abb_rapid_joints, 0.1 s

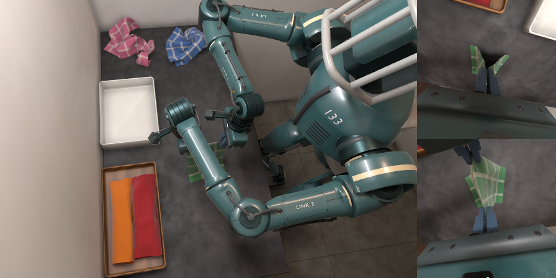R joints 92 20 -93 123 77 -89 103, 348 -17 149, 23 2 -97, 1 -100 -2, 4. L joints 85 8 -83 79 -90 99 71, 456 -15 151, -12 3 -99, 1 -100 -3, 4. Torso joints 323. Camera 511 372 1063, -12 -40 -91, -99 15 6
T_ROB_R: MoveAbsJ [91.9,20.4,-93.1,123.5,76.7,-88.7,103.1], vmax, fine, tool0;
T_ROB_R: g_MoveTo 4.2;
T_ROB_L: MoveAbsJ [84.9,8.2,-83.0,78.7,-90.3,98.7,71.1], vmax, fine, tool0;
T_ROB_L: g_MoveTo 4.5;
Set_torso [323.3];

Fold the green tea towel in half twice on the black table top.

T_ROB_R: MoveAbsJ [94.1,18.0,-92.0,121.7,79.5,-88.5,103.7], vmax, fine, tool0;
T_ROB_R: g_MoveTo 2.8;
T_ROB_L: MoveAbsJ [86.0,9.9,-82.3,79.9,-88.7,100.8,70.9], vmax, fine, tool0;
T_ROB_L: g_MoveTo 6.0;
Set_torso [321.0];
